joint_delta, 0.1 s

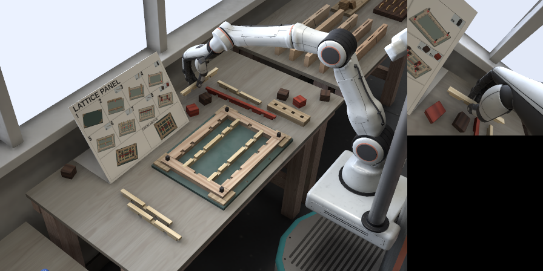R joints -5 25 83 -21 40 5, 783 61 77, 1 -2 -100, 100 -7 2, 9, tips 21 50 177, 34 80 178, 9 81 178, -14 60 80, -31 60 73. Torso joints 324. Base. Camera -312 1368 1318, 47 -58 -67, -78 -63 0

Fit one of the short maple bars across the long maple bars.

R517456554630483315491t501514496i499493498m500494498r500502499l501500500 B500500500
